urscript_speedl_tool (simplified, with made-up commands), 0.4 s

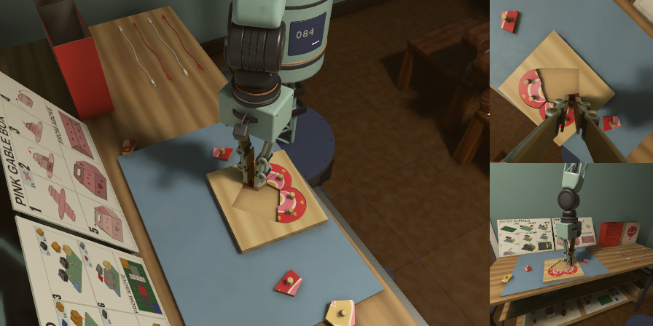R 21 775 629, 0 100 0, -87 0 50, 14. Base. Camera 827, 0 76 65, 100 0 0

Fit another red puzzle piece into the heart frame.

speedl(in_tool([-0.001, 0.000, -0.009, 0.00, 0.00, 0.00]), a=5)
rq_move(226)
set_base([0.000, 0.000, 0.000])
